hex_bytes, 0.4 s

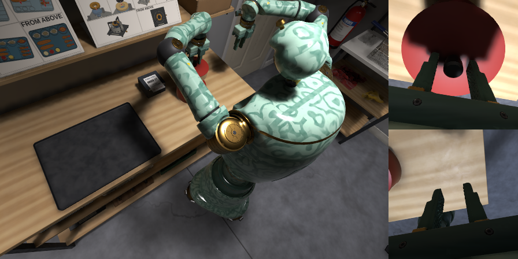R 316 646 916, 0 100 -1, 81 0 59, 30. L 80 669 779, 0 100 0, 80 0 59, 42. Base. Camera 900, 10 86 50, 99 -11 0

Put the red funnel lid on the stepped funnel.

800800800800800800BA27907C56EA8008008009DB800800800
